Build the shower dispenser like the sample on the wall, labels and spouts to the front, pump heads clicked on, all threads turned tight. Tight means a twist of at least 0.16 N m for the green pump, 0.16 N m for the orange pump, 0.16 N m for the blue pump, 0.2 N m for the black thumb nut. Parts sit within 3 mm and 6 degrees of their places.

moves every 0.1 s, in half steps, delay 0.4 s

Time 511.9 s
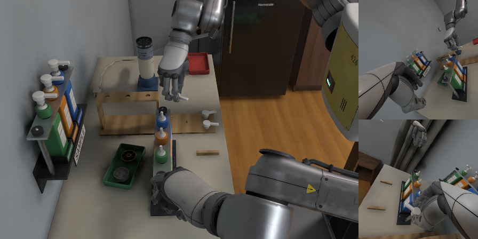C542 R496660461499600497464497407016t516534634i526566635m506566635r489546560e547572553 L498644353469591529565542437029t515472634i526427635m507426635r489457571e612595305

R479484448500466500500t501526490e455548447
R479492452500476500500t501526490e463536445
R485498464500488500500t501526490e475522456
R492500482t501526490i497485495
Rt500526490
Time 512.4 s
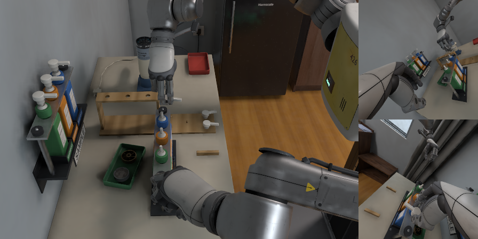C542 R489654446501600498499498400016t516534634i526566635m506566635r489546560e535586546 L498644353469591529566542437029t515472634i526427635m507426635r489457571e612595305

Rt500526490
Rt500526490
Rt500526490
R502498502t500526490
R502498502500494500500t500526490
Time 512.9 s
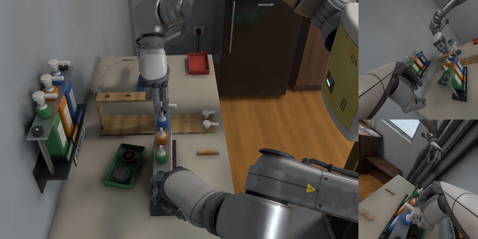C542 R488654443501600498502498400016t516534634i525566636m506566635r489546560e532589541 L498644354469591529565542437029t515472634i526427635m507426635r489457571e612595305

R500500502500488500500t500526490
R500512502t500526490
R502526502t500526490
R502522502t500526490
Rt499526490
Rt499526490
